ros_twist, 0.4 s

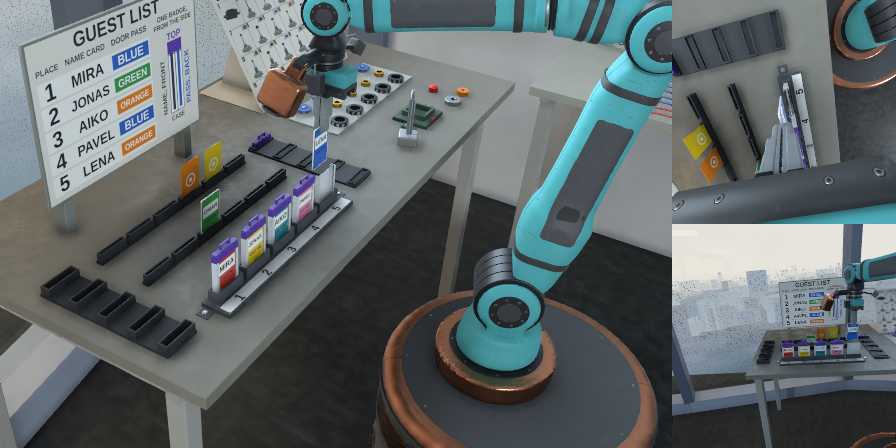R 450 110 968, 0 0 -100, -100 9 0, 1. Camera -102 1331 1666, 32 -76 -57, -91 -42 6

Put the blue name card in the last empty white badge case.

twist: {linear: {x: -0.010, y: -0.003, z: -0.009}, angular: {x: 0.00, y: 0.00, z: 0.00}}
gripper: {position: 0.000}
